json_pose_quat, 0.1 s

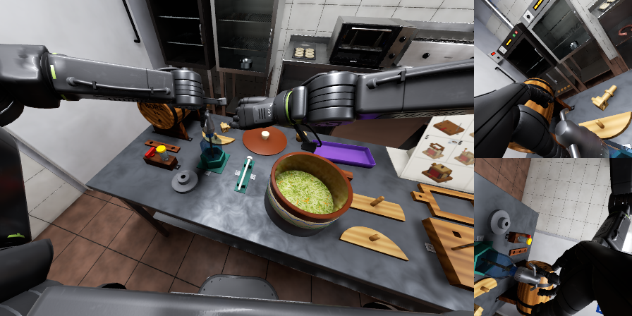R 469 5 307, 78 25 -58, -31 95 0, 36, tips 13 6 105, 13 73 106, 5 37 62, -8 33 55, -18 33 50. L 600 150 241, 26 5 -96, -95 -19 -26, 81, tips 9 13 101, 20 -89 104, 5 -90 105, -8 -34 56, -18 -33 50. Base. Head 3 49. Camera 132 5 548, 66 4 -75, 6 -100 0
{"right": {"position": [0.469, 0.005, 0.307], "rotation": [0.454, -0.138, 0.877, 0.071], "gripper": 0.036, "thumb": [0.013, 0.006, 0.105], "index": [0.013, 0.073, 0.106], "middle": [0.005, 0.037, 0.062], "ring": [-0.008, 0.033, 0.055], "little": [-0.018, 0.033, 0.050]}, "left": {"position": [0.600, 0.150, 0.241], "rotation": [0.102, -0.767, 0.628, -0.085], "gripper": 0.081, "thumb": [0.009, 0.013, 0.101], "index": [0.020, -0.089, 0.104], "middle": [0.005, -0.090, 0.105], "ring": [-0.008, -0.034, 0.056], "little": [-0.018, -0.033, 0.050]}, "base": [0.000, 0.000, 0.000], "head": [0.057, 0.849]}

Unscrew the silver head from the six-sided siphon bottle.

{"right": {"position": [0.469, 0.004, 0.307], "index": [0.013, 0.072, 0.106], "ring": [-0.008, 0.034, 0.056], "little": [-0.018, 0.033, 0.051]}, "left": {"position": [0.612, 0.118, 0.241], "rotation": [0.100, -0.766, 0.629, -0.083], "gripper": 0.080, "thumb": [0.011, 0.015, 0.100], "little": [-0.018, -0.033, 0.051]}, "head": [0.056, 0.846]}
